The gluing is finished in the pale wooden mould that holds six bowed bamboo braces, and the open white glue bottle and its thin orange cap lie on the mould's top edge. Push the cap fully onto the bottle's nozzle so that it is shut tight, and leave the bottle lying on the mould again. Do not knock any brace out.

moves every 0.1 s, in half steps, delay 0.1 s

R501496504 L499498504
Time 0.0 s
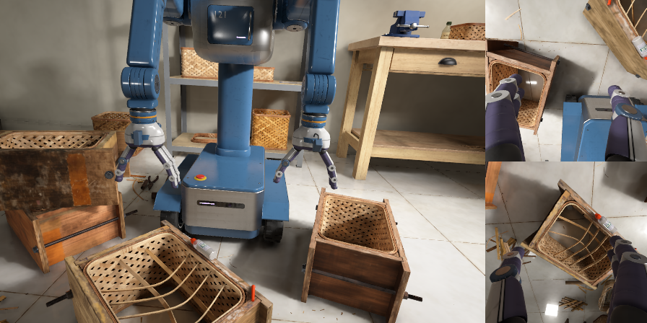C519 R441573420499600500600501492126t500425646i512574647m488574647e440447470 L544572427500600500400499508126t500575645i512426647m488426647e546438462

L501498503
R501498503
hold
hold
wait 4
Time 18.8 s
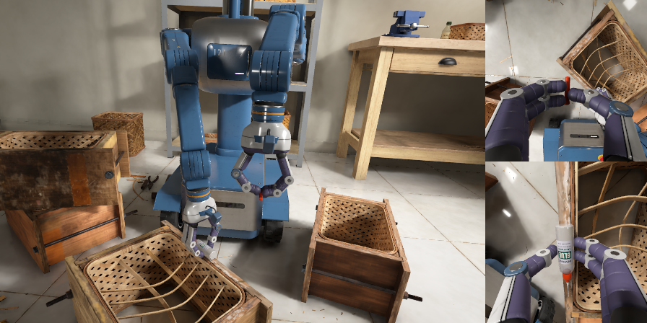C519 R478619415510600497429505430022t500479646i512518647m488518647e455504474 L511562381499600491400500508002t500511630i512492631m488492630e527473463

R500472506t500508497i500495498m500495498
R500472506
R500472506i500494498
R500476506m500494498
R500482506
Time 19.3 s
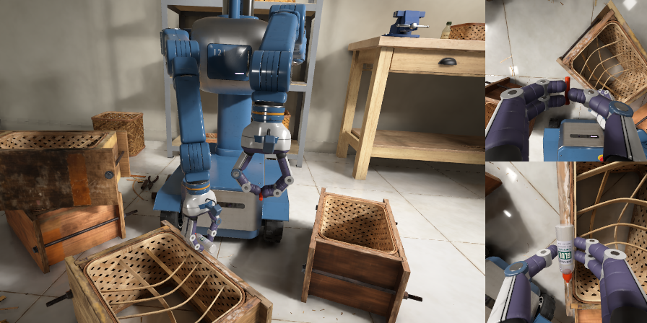C519 R478613415509600497429505430021t500480646i512518647m488518647e456497473 L511562381499600491400500508002t500511630i512492631m488492630e527473463

hold
R502494507
hold
hold
hold
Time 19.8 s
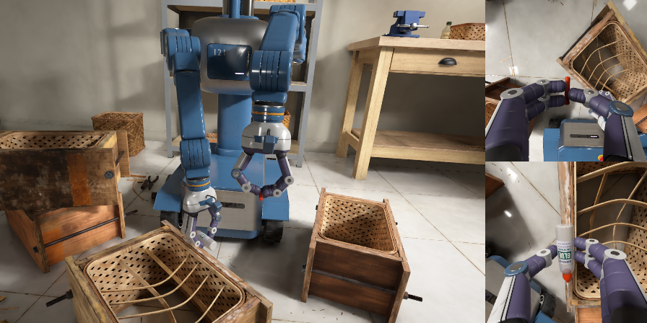C519 R478612415510600497429505430021t500480646i512518647m488518647e456495473 L511562381499600491400500508002t500511630i512492631m488492630e527473463

R500496511504504499500 L503504522504510501500
R500496517507506498500 L504514536507520505500
R501498528514512496500 L501528558516534510500
R504498537518516496500 L496540577522546514500
R504498544523518495500 L493544591525556519500
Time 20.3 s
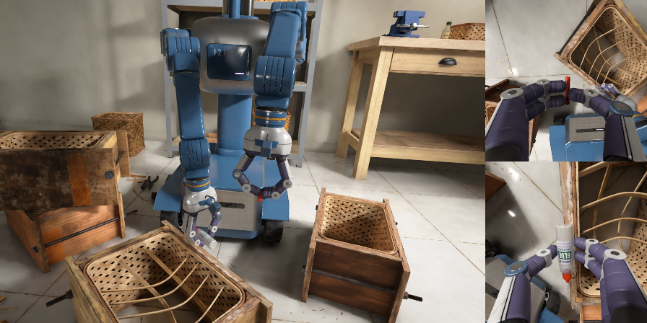C519 R478612417511599502426509434021t500480646i512518647m488518647e456495473 L511565387495600497402496522002t500511630i512492631m488492630e528472463

R504496548525520496500 L490542598524560523500
R506494549525520496500 L490534600522560529500
R509492548525518496500 L487530602520560535500t500495497
R511490546527518497500 L485524603518560540500
R511488546527520497500 L481518601514556543500
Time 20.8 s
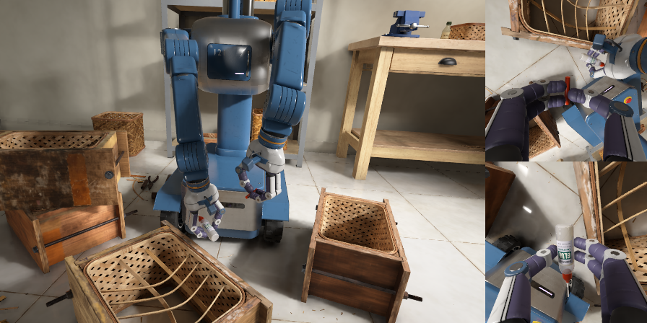C519 R480612428516596521416524451021t500480646i512518647m488518647e455497473 L508576411478595524430468564002t500511630i512492631m488492630e531469463

R511486546527518495500 L479510601510552548500
R511484546527518495500 L476506602505552553500
R511480546527518497500 L476498598500546555500
R512478545527516497500 L475494595497542556500
R514476543529516496500 L474488591492538559500
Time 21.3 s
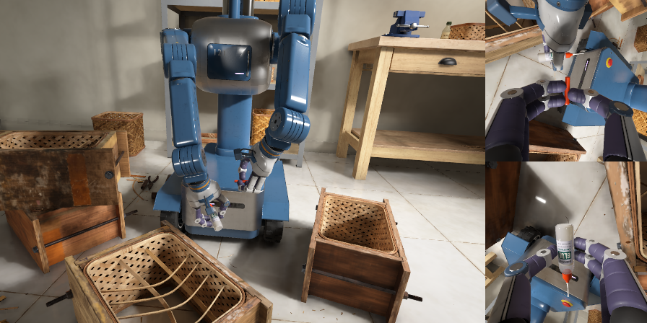C519 R483609439523588541410536474021t500480646i512518647m488518647e453500473 L501579437457578545486445582001t500511630i512492631m488492631e533468463

R512476543529516496500 L473484588487534559500
R513472541529516496500 L473480582483528560500
R513468541529514496500 L472478577479524560500
R513468541529512496500 L473474571475518559500
R512466538527512497500 L472472566470514555500
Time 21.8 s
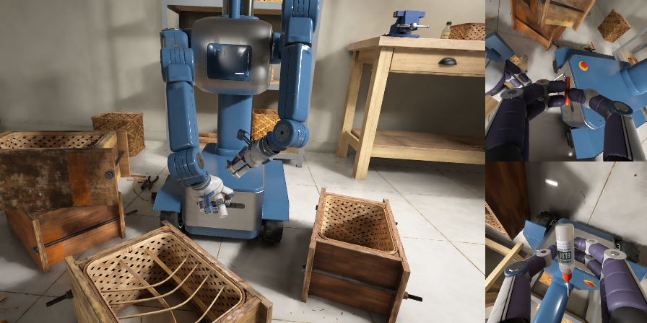C519 R487603449533574559409542497021t500480646i512518647m488518647e452503473 L493575460435555552536463586001t500511630i512492631m488492631e534466463

R513462536529512496500 L473470563463510555500
R511462534529512496500 L475470559460506552500
R510464531527510497500 L477470553458502547500
R509464529525508496500 L479470548456498541500
R506470524520506497500 L486476540456496535500
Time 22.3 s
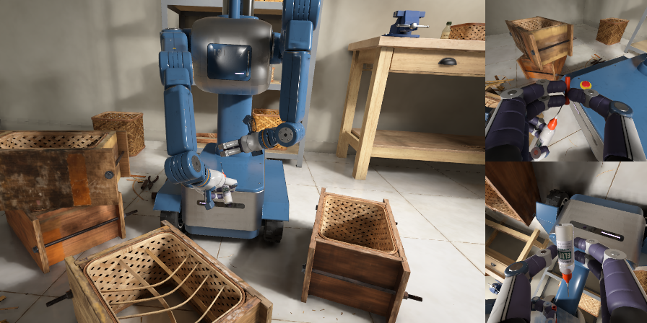C519 R490595456541557571411543518021t500480646i512518647m488518647e451505473 L486567475417537542549512586001t500511630i512492631m488492631e535464464

R502478518513504498500 L494484530461496526500
R500486513 L500496513473498516500
R500490511501502498500 L504506501484498509500
L503512497
L501510496
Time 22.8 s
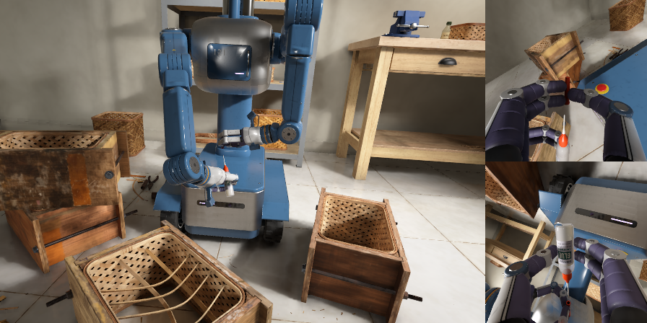C519 R491591459545548575413542525021t500480646i512518647m488518647e450506474 L484564480409529529540546579001t500511630i512492631m488492631e537465463

L501506496
L503504499
hold
L500500500
hold
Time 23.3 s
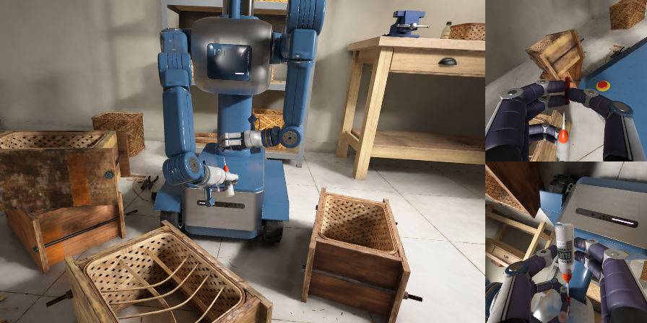C519 R491591459545548575413542525021t500480646i512518647m488518647e450506474 L485566479409529529540546579001t500511630i512492631m488492631e538468463

hold
hold
hold
hold
hold
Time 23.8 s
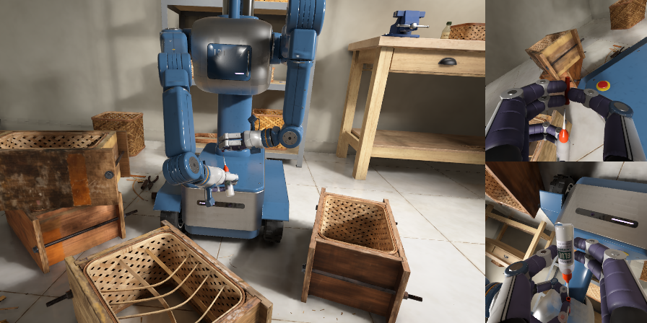C519 R491591459545548575413542525021t500480646i512518647m488518647e450506474 L485566479409529529540546579001t500511630i512492631m488492631e538468463

L501496504
hold
L499498502
hold
hold
L499502497499502502500
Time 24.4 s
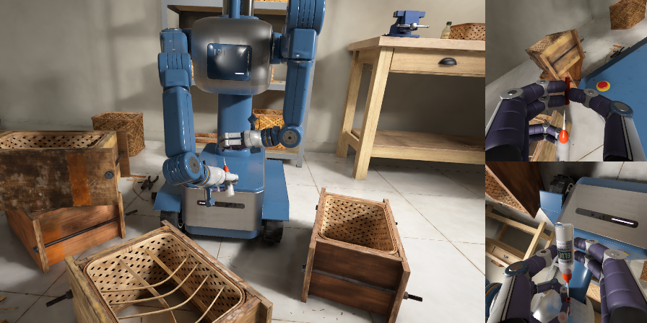C519 R491591459545548575413542525021t500480646i512518647m488518647e450506474 L484566479409529529540546579001t500511630i512492631m488492631e538467463

L498504493
L501506492
L503508492499500502500
L503510492
L505512493
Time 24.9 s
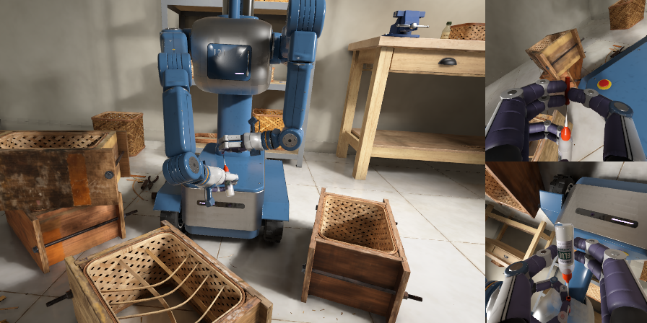C519 R491591459545548575413542525021t500480646i512518647m488518647e450506474 L485568477409528530540547579001t500511630i512492631m488492631e538469462

L505514493
L503516491
L505518487
L507518487
L506516489
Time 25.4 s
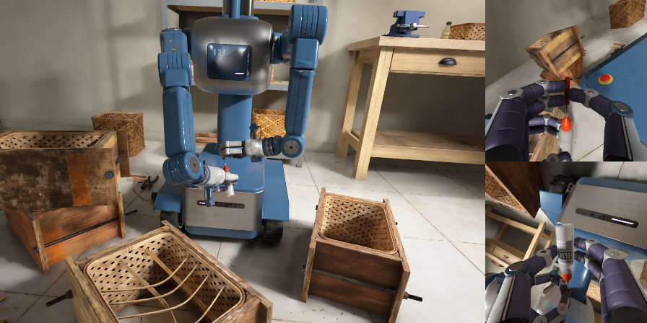C519 R491591459545548575413542525021t500480646i512518647m488518647e450506474 L486572474409528530540547579001t500511630i512492631m488492631e540474461

L503514491
L503510492
L501506496
hold
hold
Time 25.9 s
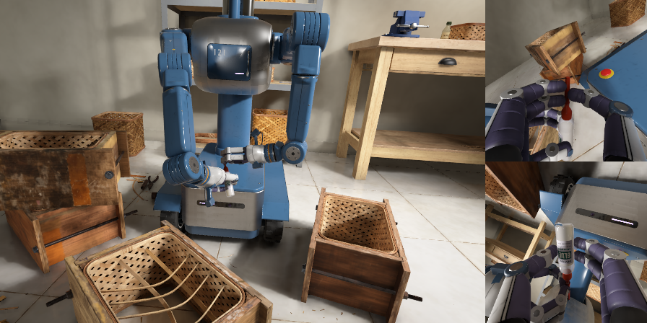C519 R491591459545548575413542525021t500480646i512518647m488518647e450506474 L487576471409528530540547579001t500511630i512492631m488492631e541478461

hold
Rt500515494i500489496m500489497 Lt500498498i500501499m500501499
Rt500525488i500481492m500482493 Lt500501500i500501500m500501500
Rt500531483i500476489m500476490 Lt500502500i500498500m500498500
Ri500475489m500476489 Lt500504500i500495500m500495500
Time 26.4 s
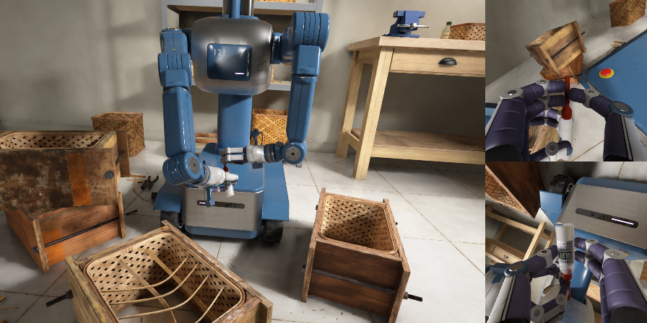C519 R491591459545548575413542525019t500482645i512518646m488518647e450506474 L487576471409528530540547579002t500511630i512492630m488492631e541478461

R499494508500500500500 Lt500505500i500493500m500493500
Lt500503500m500495500
hold
hold
L499496502499498497500
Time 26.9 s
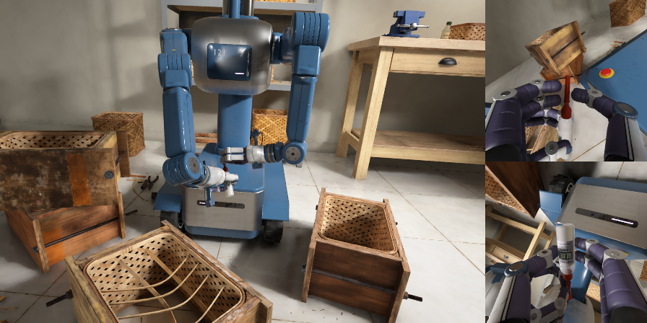C519 R491591459545548575413542525018t500483644i512518646m488518647e450506474 L487576471409528530540547579013t500516630i512486630m488486631e541478461

L496492505497494490500
L495490509494492487500
L494490511492492487500
L495492509493494489500
hold
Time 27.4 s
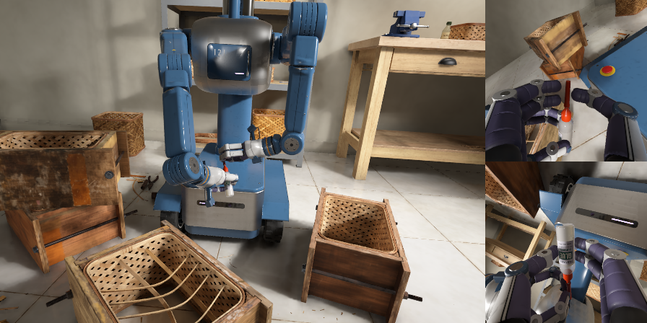C519 R491591459545548575413542525018t500483644i512518646m488518647e450507474 L486574472410537523540547579013t500516630i512486630m488486631e539472462

L499498502499500497500
hold
R499492508 Lt500494500i500505500m500505500
hold
Lt500494500i500505500m500505500
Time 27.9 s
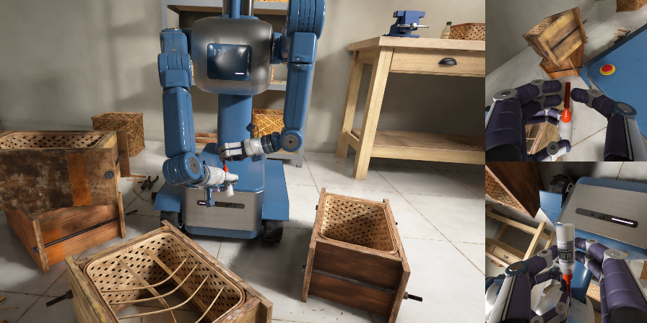C519 R491591459545548575413542525018t500483644i512518646m488518647e450506474 L486574473411539523541547579009t500513630i512487631m488488631e538470462

Lt500496500i500505500m500505500
Lt500496500i500505500m500505500
Lt500501499i500501500m500501500
Lt500494494i500505496m500505496
Rt500528485m500475489 Lt500487489i500510492m500510492
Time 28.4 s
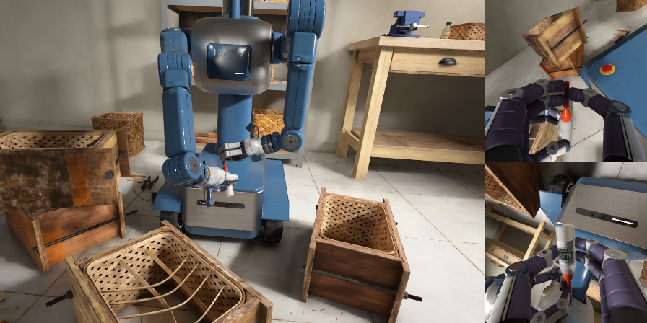C519 R491591459545548575413542525018t500483644i512518646m488518647e450506474 L486574473411539523541547579002t500510630i512492631m488492631e538470462

Lt500486490
Lt500485490i500511494m500511494
Lt500485489m500512493
Lt500484488i500512493
R499492510 L500500500m500513492
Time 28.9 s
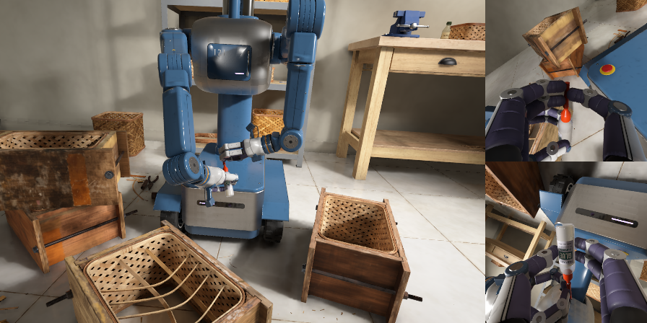C519 R491591459545548575413542525018t500483644i512518646m488518647e450506474 L486574473411539523541547579001t500510630i512492630m488492630e538470462

R498490512 L500502500
R500488513 L503504499
R500488513 L503506497t500483487i500514491m500515491
R497486514 L502506494
R497484514 L501508492
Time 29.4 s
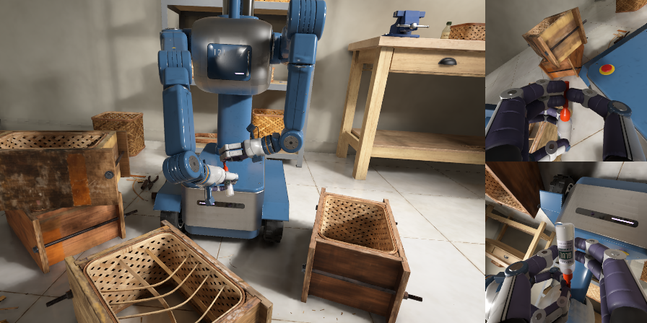C519 R491591459545549575413542525018t500483644i512518646m488518647e450505473 L486575473411538523541547579000t500509629i512492631m488492631e538470462

R497484516 L503510492
L503510491
R497486514
hold
L502506494
R498490512 L501502496
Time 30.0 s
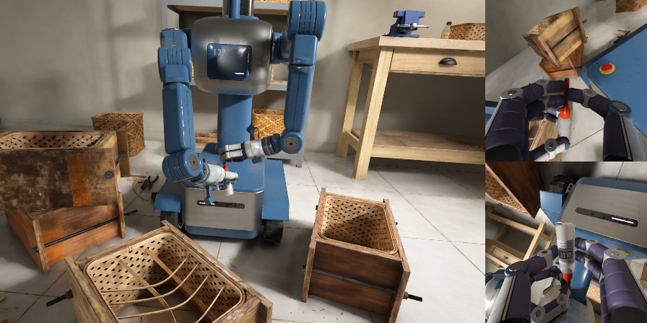C519 R491590459545549574413542525018t500483644i512518646m488518647e450503473 L486575472411538523541546579000t500509629i512492631m488492631e538471462

R499492510 L499500496
L499500497
R499492508
hold
hold
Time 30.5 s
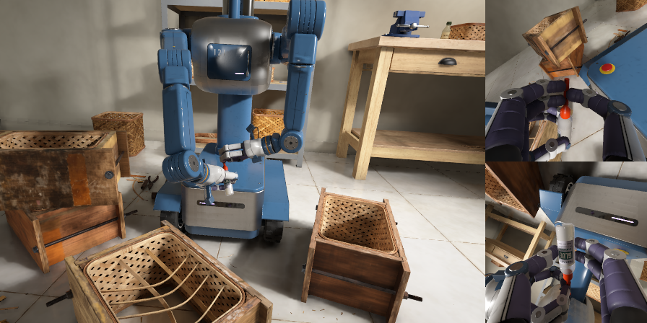C519 R491590459545548575413542525018t500483644i512518646m488518647e450504473 L486575472411539523541547579000t500509629i512492631m488492631e538470462

hold
R500494511 L500498500
R501496509 L499498502
L499496502
hold
Lt500483487i500515490m500516490
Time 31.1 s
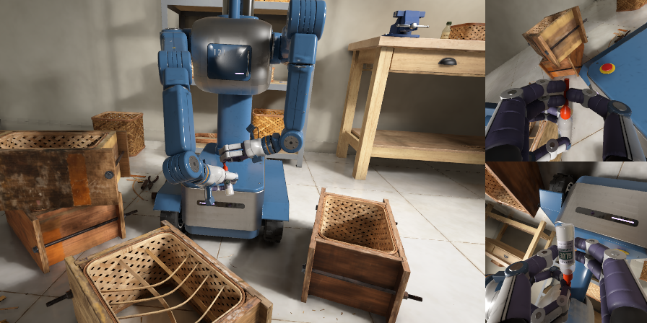C519 R491591459545548575413542525018t500483644i512518646m488518647e450505473 L486575472411539523541547579000t500509629i512492631m488492631e538470462

hold
hold
R499494508 L499500502t500491494i500508495m500508495
Lt500500501i500501500m500501500
Lt500502500i500498500m500498500
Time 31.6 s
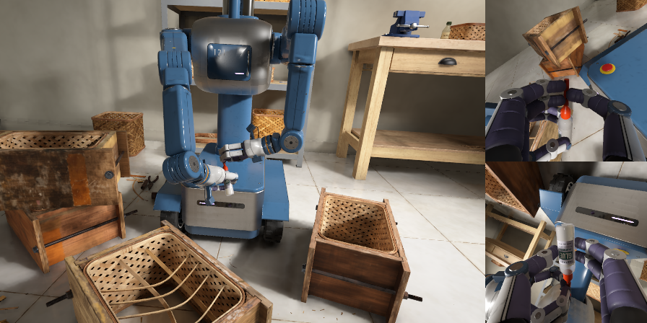C519 R491591459545548575413542525018t500483644i512518646m488518647e450505473 L486575472411539523540547579000t500509629i512492631m488492631e538470462

L500500500t500501500i500499500m500499500
L504498499t500502499i500497499m500497499
L509494499t500504500i500495500m500495500
R497502503491498501500 L518490498t500517500i500484500m500483500
R493514495482494504500 L527486495t500525502i500479501m500479501
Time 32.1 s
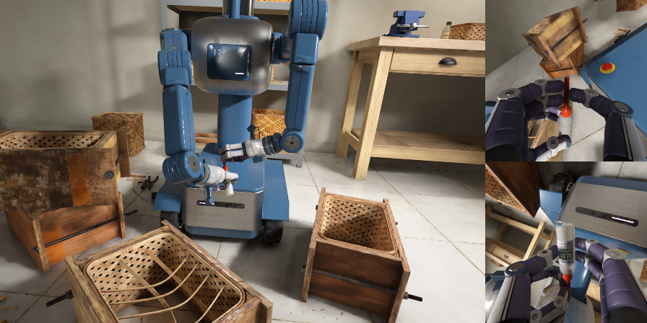C519 R491591459545548575413542525018t500483644i512518646m488518647e450505473 L487575472411539523540547579006t500512629i512489631m488489631e540470462

R488530481468488506500 L535482491t500520502i500481501m500481501
R482542466455482507500 L542480489t500511502
R476544455447476507500 L544480490t500503501i500495500m500495500
R475542446444472508500 L543480492t500500499
R475536438444470508500 L534484495t500499499
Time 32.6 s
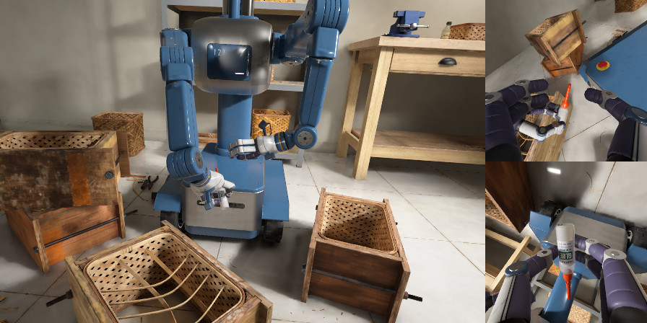C519 R487601451533571562409542500018t500483644i512518646m488518647e452501473 L496571469411539523540547579050t500535632i512467632m488467632e553466463

R475528434444468508500 L522490497
R475520432444466508500 L511494500
R479510429447464507500
R480502425449462507500
R480498425450464508500
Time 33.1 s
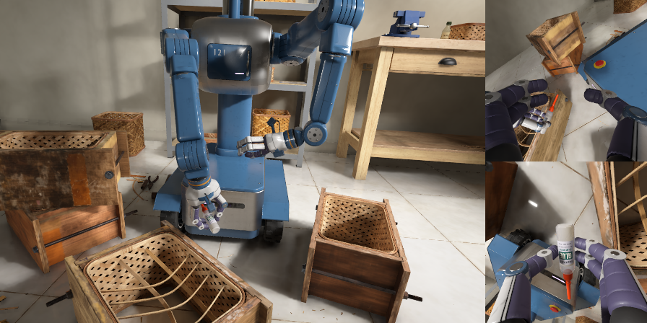C519 R480609431515595527414526456018t500483644i512518646m488518647e455496473 L501568468411539523540547579050t500534631i512467632m488467632e560464465

R485502435457470506500
R493508455469476504500
R501522479482484502500
R508528496493492502500
R506526506497496501500
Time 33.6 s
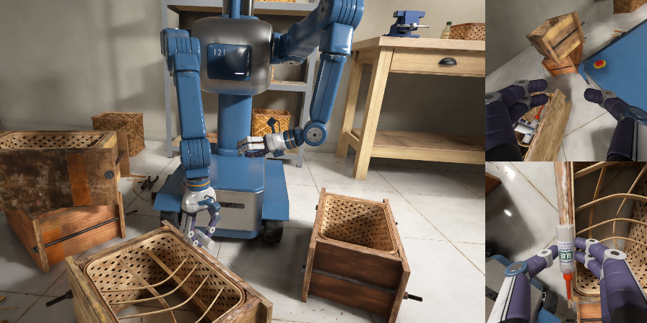C519 R477612415508600499428505431018t500483644i512518646m488518647e456496473 L501568468411539523541547579050t500534631i512467632m488467632e560464465

R501516509
hold
hold
hold
R499500508499502502500
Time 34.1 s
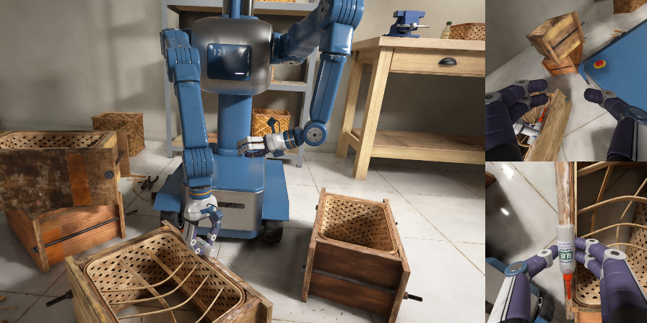C519 R478617415507600498429503430018t500483644i512518646m488518647e456502474 L501568468411539523541547579050t500534631i512467632m488467632e560464465

R499506508t500522490i500481493m500481493
R501506509499502502500t500508497i500493498m500493498
R499500508t500499500i500501500m500501500
R499498510t500497500i500503500m500503500
Rt500496500i500505500m500505500
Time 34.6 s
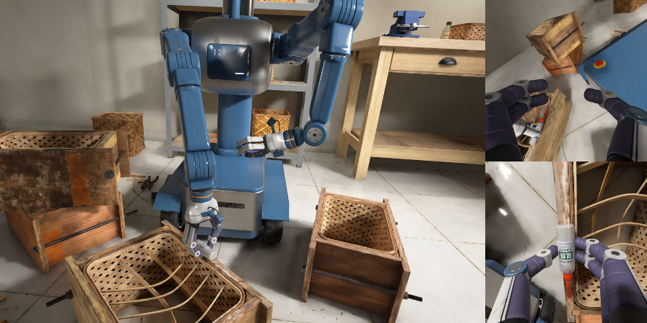C519 R478619415505600498428502431022t500481645i512519647m488519647e456505475 L501568468411539523541547579050t500534631i512467632m488467632e560464465

R499496508t500494500i500506499m500506499
Rt500494501i500504500m500504500
R499490508t500497501i500502500
R499482508t500498500i500502500m500502500
R499472508503500497500t500499500
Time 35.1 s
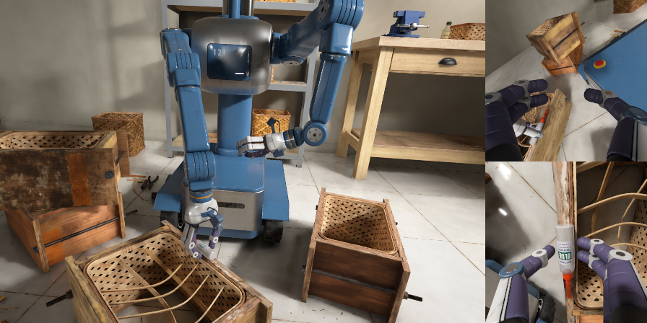C519 R478619415505600498428502431034t500474646i512525647m488525647e456506475 L501568468411539523541547579050t500534631i512467632m488467632e560464465

R497466508504498495500t500494500i500506500m500506500
R493456508505498493500t500492500i500507500m500508500
R488448509505500493500t500494500i500505500m500506500
R487444508t500491500i500509500m500509500
R485444507503500497500
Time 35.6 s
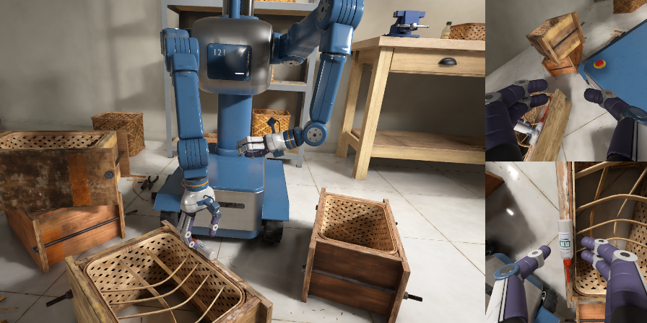C519 R477610415510600501428507431048t500467645i512531647m488532647e455496473 L501568468411539523541547579050t500534631i512467632m488467632e560464465

R489452507
R492462506
R494472506
R498484506
R501490504
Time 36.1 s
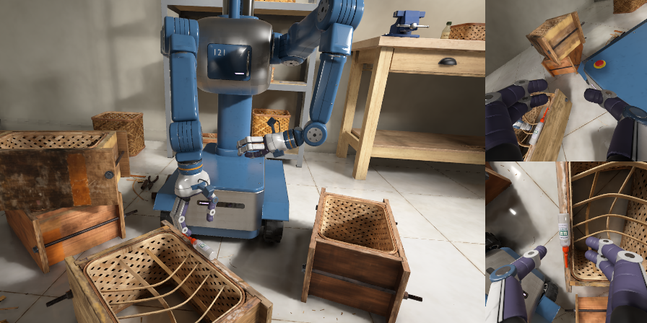C519 R474600415510599502428509431060t500461645i512538646m488538647e455484472 L501568468411539523541547579050t500534631i512467632m488467632e560464465

R501496504
hold
hold
hold
hold
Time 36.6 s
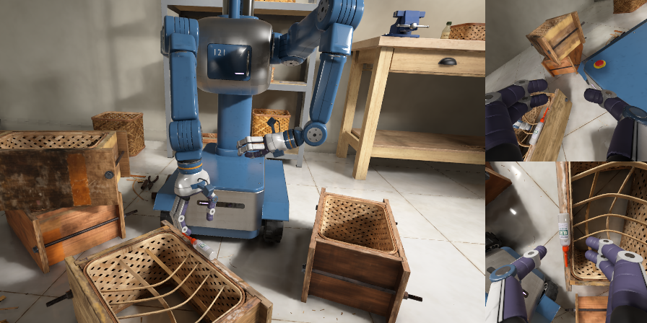C519 R474600415510599502428509431060t500461645i512538646m488538647e455483472 L501568468411539523541547579050t500534631i512467632m488467632e560464465

hold
hold
hold
hold
hold
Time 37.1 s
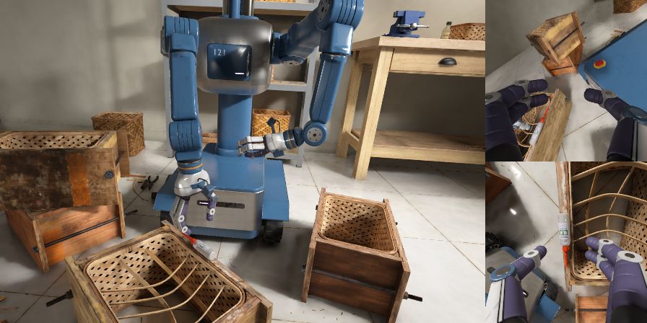C519 R474600415510599502428509431060t500461645i512538646m488538647e455483472 L501568468411539523541547579050t500534631i512467632m488467632e560464465

done
